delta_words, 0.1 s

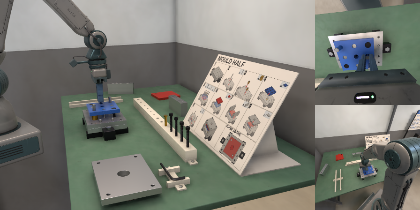R -231 306 1127, 0 100 -1, -31 1 95, 11. Base. Camera 1263, -1 29 96, 100 3 0

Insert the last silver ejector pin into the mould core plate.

R down 8 tipaway 0 close 11
